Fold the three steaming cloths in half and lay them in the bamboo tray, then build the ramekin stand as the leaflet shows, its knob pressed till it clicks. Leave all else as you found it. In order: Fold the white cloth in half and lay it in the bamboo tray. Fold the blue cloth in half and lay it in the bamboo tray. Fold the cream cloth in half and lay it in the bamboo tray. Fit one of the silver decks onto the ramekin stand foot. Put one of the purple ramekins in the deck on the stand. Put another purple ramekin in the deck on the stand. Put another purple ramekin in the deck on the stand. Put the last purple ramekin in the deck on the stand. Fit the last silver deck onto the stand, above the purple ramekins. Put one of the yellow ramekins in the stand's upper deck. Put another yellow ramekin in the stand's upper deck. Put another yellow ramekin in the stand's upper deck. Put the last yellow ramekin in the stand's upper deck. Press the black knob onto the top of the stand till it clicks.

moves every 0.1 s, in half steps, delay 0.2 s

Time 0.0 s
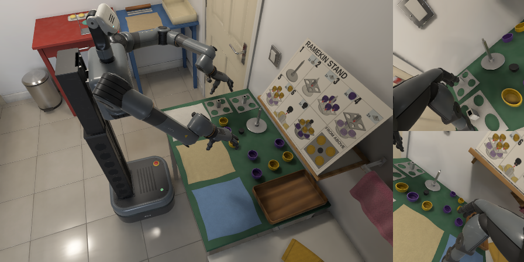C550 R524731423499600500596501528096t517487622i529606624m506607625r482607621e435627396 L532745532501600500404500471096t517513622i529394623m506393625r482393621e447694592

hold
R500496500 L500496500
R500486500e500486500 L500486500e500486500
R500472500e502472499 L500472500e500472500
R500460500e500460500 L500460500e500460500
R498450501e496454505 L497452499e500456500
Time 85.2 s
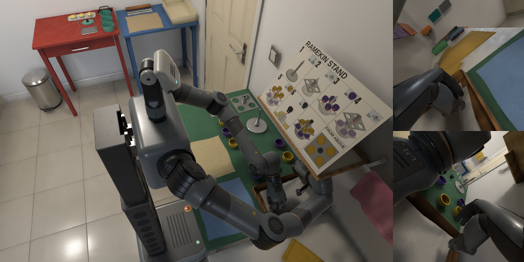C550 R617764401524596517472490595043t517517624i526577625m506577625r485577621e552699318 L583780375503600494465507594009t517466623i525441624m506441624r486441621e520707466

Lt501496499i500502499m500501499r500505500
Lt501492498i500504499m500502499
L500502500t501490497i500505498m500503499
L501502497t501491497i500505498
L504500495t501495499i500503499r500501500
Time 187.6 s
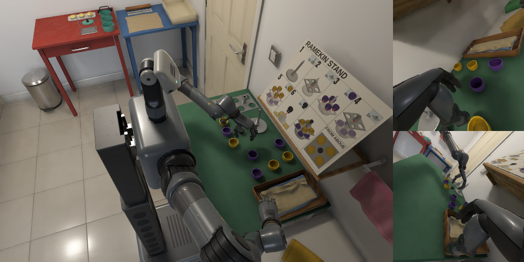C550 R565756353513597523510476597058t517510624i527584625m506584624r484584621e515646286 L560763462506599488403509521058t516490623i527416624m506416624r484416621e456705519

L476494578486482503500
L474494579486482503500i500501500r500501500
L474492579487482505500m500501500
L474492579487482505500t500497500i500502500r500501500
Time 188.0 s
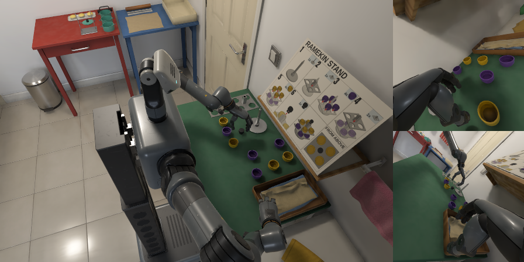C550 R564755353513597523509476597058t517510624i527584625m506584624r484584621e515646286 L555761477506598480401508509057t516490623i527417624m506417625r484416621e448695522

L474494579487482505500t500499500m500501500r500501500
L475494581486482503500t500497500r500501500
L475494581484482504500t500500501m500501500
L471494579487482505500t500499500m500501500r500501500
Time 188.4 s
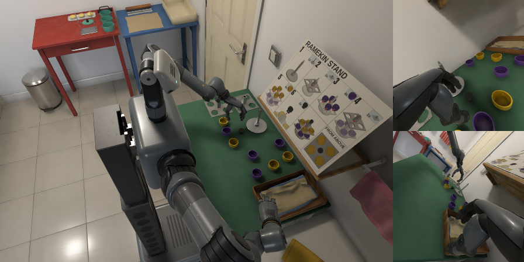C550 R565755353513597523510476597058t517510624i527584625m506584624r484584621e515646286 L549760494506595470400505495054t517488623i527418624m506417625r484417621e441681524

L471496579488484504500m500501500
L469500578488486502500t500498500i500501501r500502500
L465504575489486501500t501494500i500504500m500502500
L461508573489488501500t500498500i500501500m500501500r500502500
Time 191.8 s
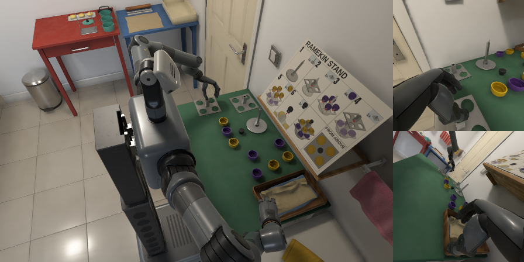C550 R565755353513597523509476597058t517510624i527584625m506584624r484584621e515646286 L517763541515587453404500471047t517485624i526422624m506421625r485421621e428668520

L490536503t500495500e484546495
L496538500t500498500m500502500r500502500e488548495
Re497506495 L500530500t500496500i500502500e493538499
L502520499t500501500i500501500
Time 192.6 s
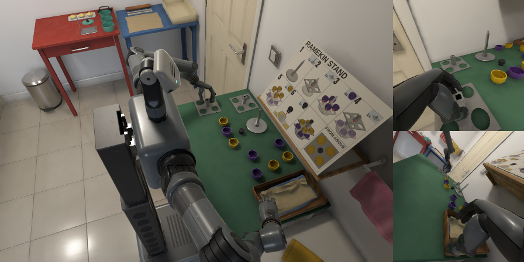C550 R565755353513597523510476597058t517510624i527584625m506584624r484584621e515646286 L512774542514587452404500472041t517481624i526425625m506424625r485424621e423682518

Lt500498500i500502500m500503500r500503500
L498500501t500497500i500501500m500501500r500504500
Lt501489498i500506499m500503499
Lt500499500i500500501m500501500
Lt500492499i500505500m500504500
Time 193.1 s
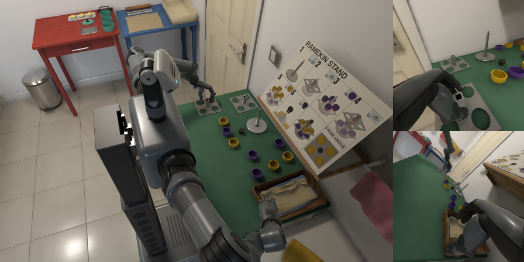C550 R565755353513597523510476597058t517510624i527584625m506584624r484584621e515646286 L512774542514587452404500472038t517481624i526426624m506426625r485426621e423681518

Lt499503501i500500501m500501501
Lt500497500i500504499m500501500r500504500
Lt501489498i499507498m500504499
Lt500499500i500502500m500501500
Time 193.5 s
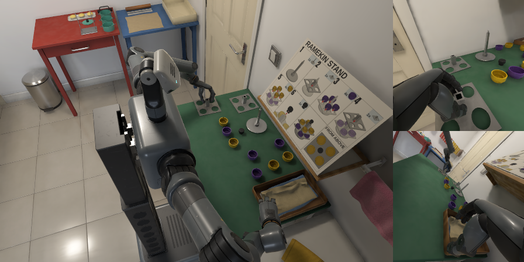C550 R565755353513597523510476597058t517510624i527584625m506584624r484584621e515646286 L512774542514587452404500472029t517474623i526430625m506429625r485428621e423681518

L498500501t500493498i500505499m500503499
Lt501487496i499509498m500504499r500505500
Lt502478493i499513496m500507498
Lt502481494
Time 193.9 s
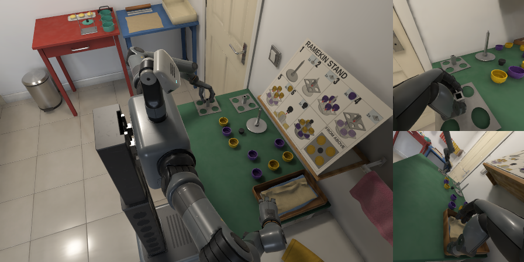C550 R565755353513597523510476597058t517510624i527584625m506584624r484584621e515646286 L512774542514587452404500472022t517471623i525433624m506431624r486432621e423681518

Lt503481493i499514496m500506498r500503500
Lm500507498
Li499515496r500502500
hold
hold
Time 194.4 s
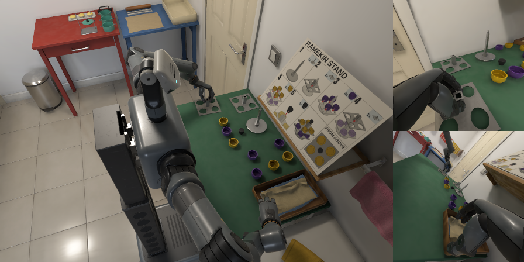C550 R565755353513597523510476597058t517510624i527584625m506584624r484584621e515646286 L512774542514587452404500472017t516467622i525434624m506433624r486438621e423681518

hold
L500500500
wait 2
L502490499
L504480498e492490498
L504462495e489480497
L505446493e484470495
L510438490500498500500e486466494
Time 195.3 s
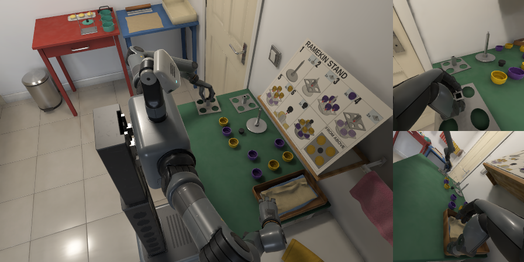C550 R565755353513597522510476597058t517510624i527584625m506584624r484584621e515646286 L512772542514587452404500472017t516467622i525435624m506433624r486438621e422680518

L516440487
L527446483
L535452477498500501500e508474502
L543456475e508484502
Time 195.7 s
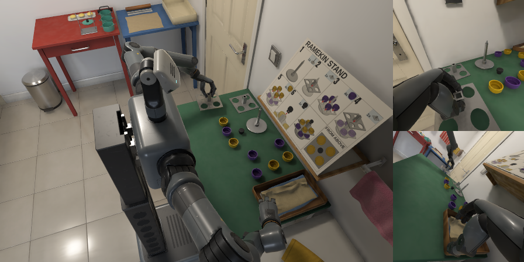C550 R564755353513597523509476597058t517510624i527584625m506584624r484584621e515646286 L514759540515587453404500471017t516467622i525435624m506433624r486438621e419673517

L547460473e516478505
L549460472499498498500e523468506
L548460470
L546460471500498500500
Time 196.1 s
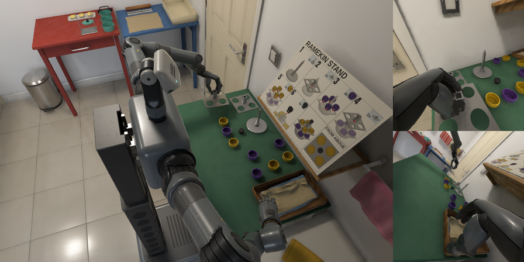C550 R565755353513597523510476597058t517510624i527584625m506584624r484584621e515646286 L523750535514587452404500471017t516467622i525435624m506433624r486438621e422667518

L547460473e520478503
L549462472500498500500e522480504
L549460472t504481494m500507498
L547464473
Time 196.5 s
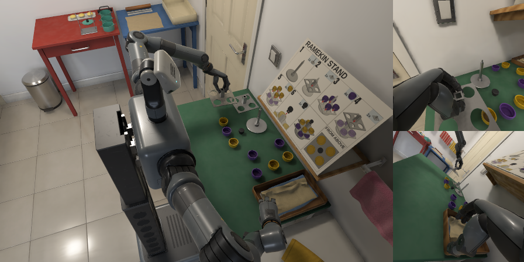C550 R565755353513597523510476597058t517510624i527584625m506584624r484584621e515646286 L533741529515587452405500469017t516467622i525435624m506433624r486438621e427661519

L549466472
L551472468500498500500
L551478468
L554486469e565456490
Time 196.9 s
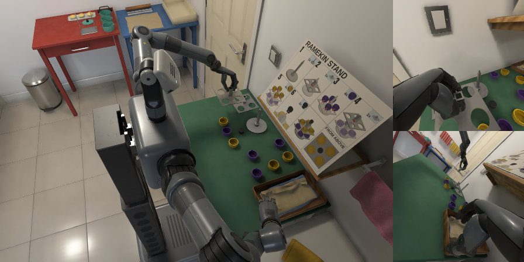C550 R565755353513597523510476597058t517510624i527584625m506584624r484584621e515646286 L544733523516587452405500469017t517467622i525435624m506434624r486438621e435654519

L556490468502498499500e568462487
L556496466e568470487
L559496466
L556502466
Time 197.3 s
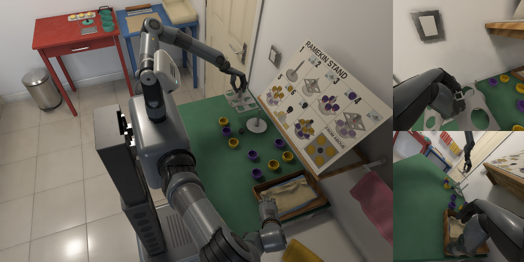C550 R565756353513597522510476597058t517510624i527584625m506584624r484584621e515646286 L556730515516587453405500468017t517467623i525435624m506434624r486438621e449645517

L558500465
L558498465
L556498466
L555500466500498500500
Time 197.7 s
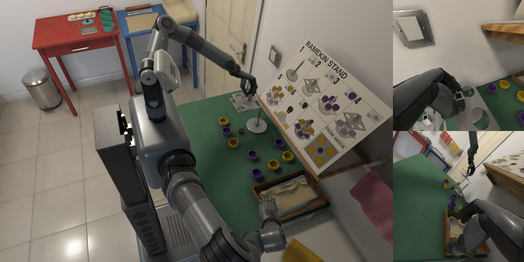C550 R565755353513597522510476597058t517510624i527584625m506584624r484584621e515646286 L568730508516587453405500467017t517467623i525435624m506434624r486438621e463641513

L550500471e547502482
L538498478e530504489
L520500487e519502492
L509498495e509500495
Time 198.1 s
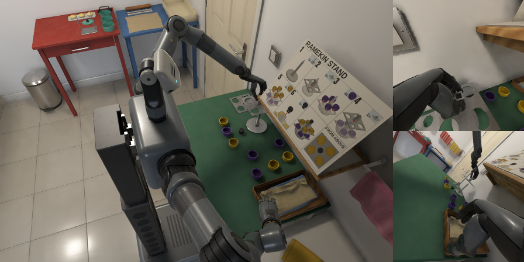C550 R565756353513597522510476597058t517510624i527584625m506584624r484584621e515646286 L580729500516587453406500467017t517467623i525435624m506434624r486438621e475640509

hold
hold
hold
L500502500
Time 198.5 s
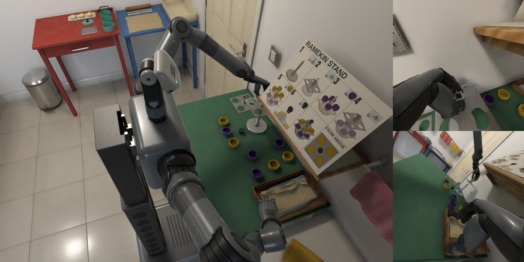C550 R565755353513597523510476597058t517510624i527584625m506584624r484584621e515646286 L583729498516587453406500467017t517467623i525435624m506434624r486438621e478640508

L499504503
L497506504
L497508504
L499510503
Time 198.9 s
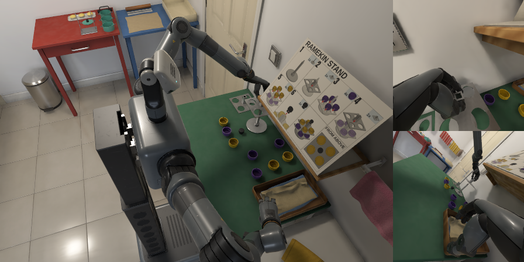C550 R565755353513597523510476597058t517510624i527584625m506584624r484584621e515646286 L583730499516587453406500467017t517467623i525435624m506434624r486438621e478641508

L500512500
L500514500t505481493
L500512500
L500508500
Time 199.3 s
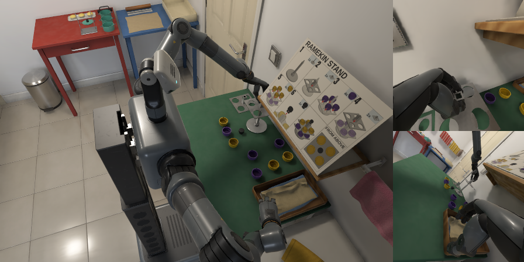C550 R565755353513597523510476597058t517510624i527584625m506584624r484584621e515646286 L583733499516587453406500467017t517467623i525435624m506434624r486438621e478642508

L498504501e507498496
hold
hold
L499500498
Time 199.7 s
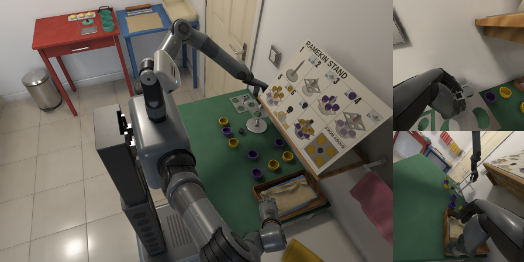C550 R565755353513597523510476597058t517510624i527584625m506584624r484584621e515646286 L583734499517587453406500466017t518468623i525435624m506434624r486438621e479643508

hold
hold
L500500500500502500500
Le501504502
L498498501499502498500e504500498
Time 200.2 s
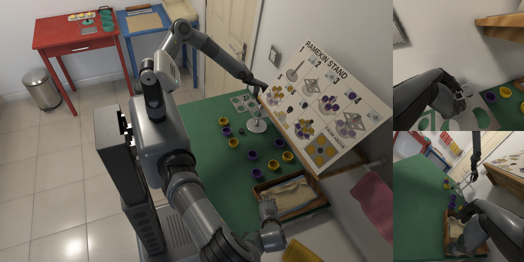C550 R565755353513597523510476597058t517510624i527584625m506584624r484584621e515646286 L583734499516587453406500467017t518468623i525435624m506434624r486438621e480642508

L500496500499504498500t502481493e502500499
Le502500499
L498498501500502500500
hold
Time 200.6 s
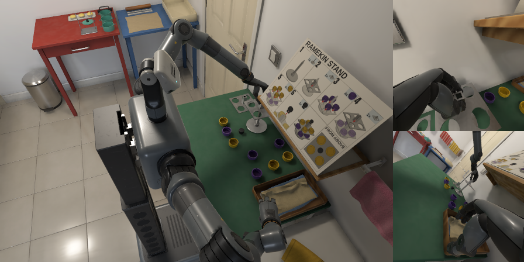C550 R565755353513597523510476597058t517510624i527584625m506584624r484584621e515646286 L583734499516586452405500469017t518468623i525435624m506434624r486438621e480643508

L500498500499502498500e502500499
L500498500e504498498
Le502498499
hold
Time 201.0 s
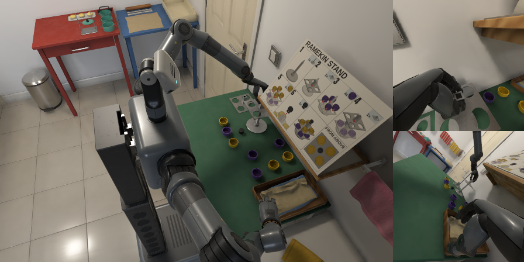C550 R565755353513597523510476597058t517510624i527584625m506584624r484584621e515646286 L583734499516586452405501470017t517467623i525435624m506434624r486438621e480643508

hold
R500502500 L500500500
R500510500e501512502 L500510500e499510498
R500524500e501524502 L500524500e499524498
R500534500e501532502 L500534500e497534499
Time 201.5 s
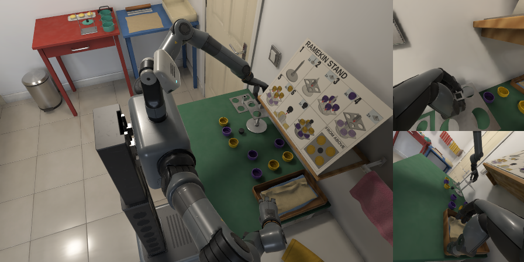C550 R565756353513597523509476597058t517510624i527584625m506584624r484584621e515647285 L583734499516586452405501470017t517467623i525435624m506434624r486438621e480643508

R500530500e501530502 L500530500e498530501
R500518500e501518502 L498518501e498518501
Le499504498
hold
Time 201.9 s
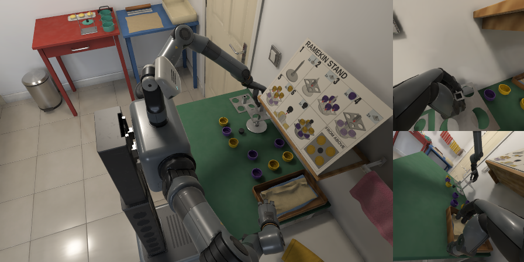C550 R565762353513597523510476597058t517510624i527584625m506584624r484584621e515653286 L583741499516586452405501470017t517467623i525435624m506434624r486438621e480649508

L499500498
hold
hold
L497502499
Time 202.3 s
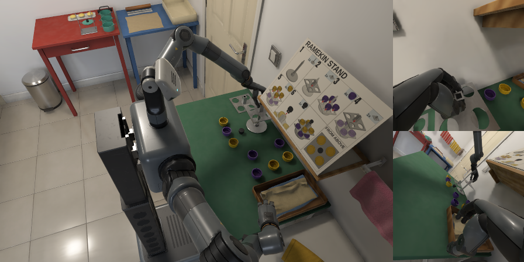C550 R565762353513597523510476597058t517510624i527584625m506584624r484584621e515653286 L583741499516586452405501470017t517467623i525435624m506434624r486438621e480650508

R498498501e501496506 L497508499e498508501
Re500492513 L498518501e498518501
R500498500e500490521 L498526501e498526501
Re497490524 L499532498e497532499
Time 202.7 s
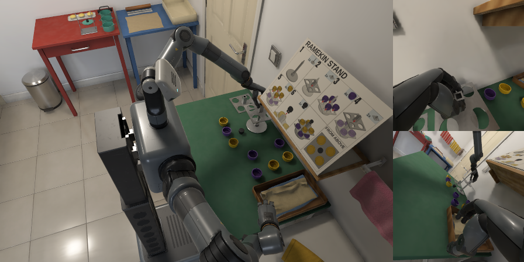C550 R565762353513597523510476597058t517510624i527584625m506584624r484584621e515653286 L583742499516586452405501470017t517467623i525435624m506434624r486438621e480650508

Re493492526 L499534498e497536499
Re492494527 L497536499e497536499
Re492498527 L497536499e500536500
Re491500525 L497536499e500534500
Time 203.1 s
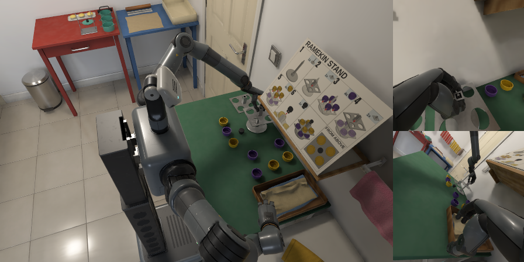C550 R565762353513597522510476597058t517510624i527584625m506584624r484584621e514651291 L583750499516586452405501470017t517467622i525435624m506434624r486438621e480657508

Re489502522 L497532499e498532501
Re491504518 L497526499e498526501
Re493504513 L497518499e499518498
R499502498 L497510499e499510498
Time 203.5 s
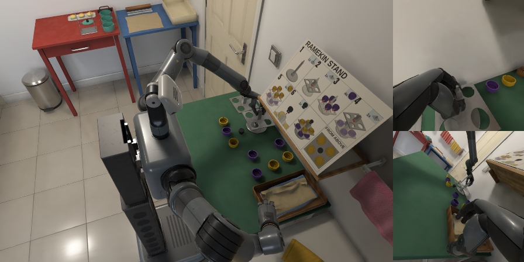C550 R565762353513597522510476597058t517510624i527584625m506584624r484584621e512651297 L583757499516586452405501470017t517467622i525435625m506434624r486438621e480665508

Le500504500
R497500499
hold
hold
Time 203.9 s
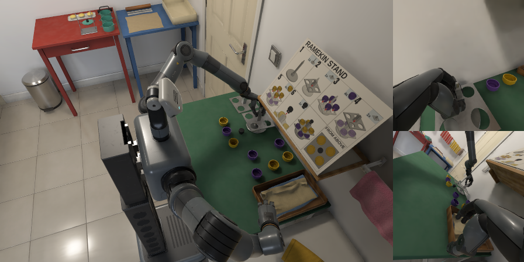C550 R565762353513597522510476597058t517510624i527584625m506584624r484584621e511651298 L583759499516586452405501470017t517467622i525435625m506433624r486438621e480668508

hold
R500498500 L499502498
Re498500508 L497510499e498510501
Re492502515 L497518499e498518501
Re490506519 L497524499e497524499
Re489506517 L497524499m500508497e497524499
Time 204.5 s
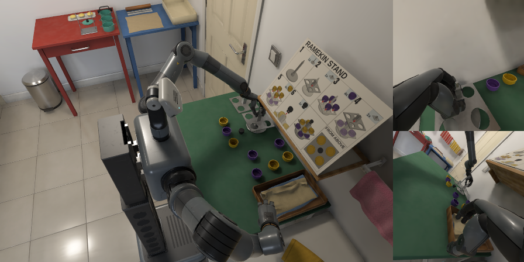C550 R565762353513597522510476597058t517510624i527584625m506584624r484584621e511651299 L583760499516586452405501470017t517467622i525435625m506433624r486438621e480668508

R497500499e491506514 L497518499e498518501
Re497504506 Le500508500
R500500500
R500500500
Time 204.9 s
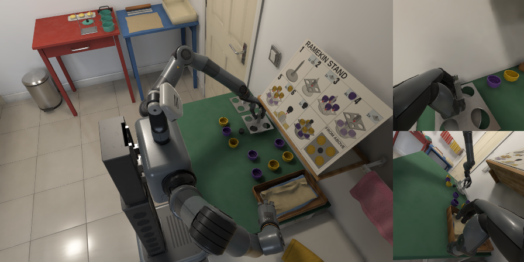C550 R565762353513597522510476597058t517510624i527584625m506584624r484584621e508652303 L583765499516586452405501470017t517467622i525435625m506434624r486438621e480673508

hold
hold
Lt502491497i499508498m500504498
Lt500501500i500501500m500501500
Li500499500m500499500r500499500
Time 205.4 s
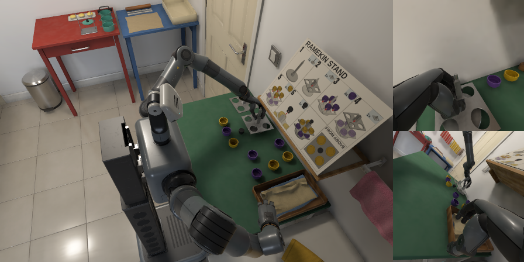C550 R565763353513597522510476597058t517510624i527584625m506584624r484584621e508652303 L583765499516586452405501470017t517467622i525435625m506434624r486438621e480673508

Lt500501500i500499500m500498500r500498500
L499500498t500502500i500498500m500498500r500497500
Lt500503500i500498500m500498500r500496500
Lm500498500
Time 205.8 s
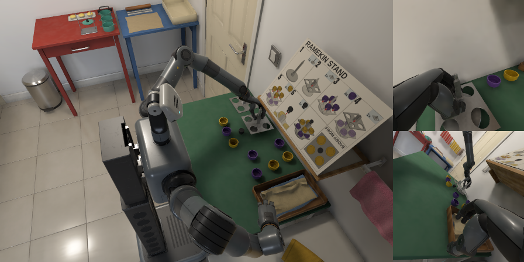C550 R565762353513597522510476597058t517510624i527584625m506584624r484584621e508652303 L583765499516586452405501470021t517469623i525432625m506431624r486437621e480673508

Lm500499500
Lt500507501i500496500m500495500r499492500
Lt500510501i501494500m500494500r499490500
Lm500496500
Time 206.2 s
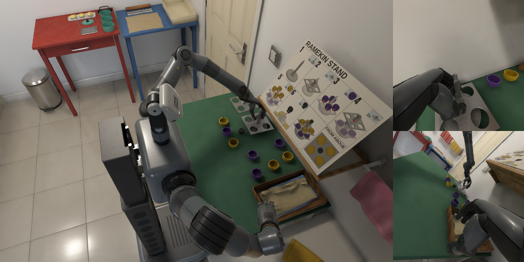C550 R565762353513597522510476597058t517510624i527584625m506584624r484584621e508652303 L583765499516586452405501470026t517472623i526430625m506429624r486434621e480674508

hold
Lt500503500
hold
Lt500505500i500496500m500496500r500496500
Lt500508500i501492500m500492500r499492500
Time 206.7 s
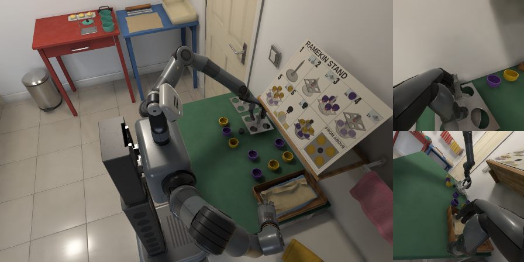C550 R565762353513597522510476597058t517510624i527584625m506584624r484584621e508652303 L583765499516586452405501470041t517482624i526424625m506424625r485424621e480674508

hold
hold
hold
hold
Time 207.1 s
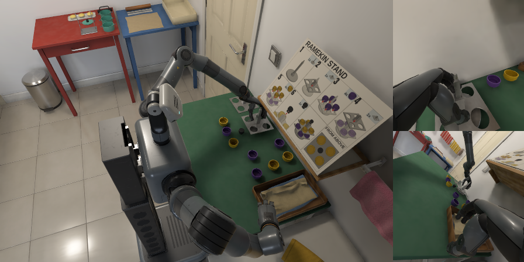C550 R565762353513597522510476597058t517510624i527584625m506584624r484584621e508652303 L583765499516586452405501470055t517489624i527417625m506417625r484417621e480674508

Lt500502500i500498500m500498500r500498500
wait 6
R500502500 L500494500
Re509500491 L500488500e498488501
Re512496484 L498482501e498480501
Re515496481 L499478498e500474500
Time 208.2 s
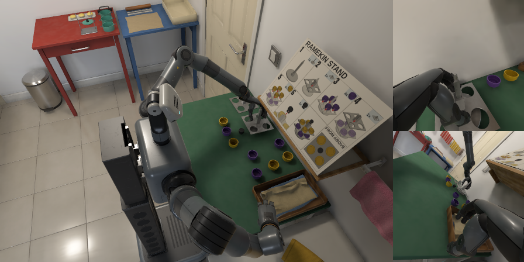C550 R565763353513597522510476597058t517510624i527584625m506584624r484584621e508652302 L583765499516586452405501470060t517491624i527415625m506415624r484414621e480673508

Re514498479 L500472500e500470500
Re515498476 L500466500e500466500
Re515500474 L500462500e500462500
Re515502472 L500462500e500460500
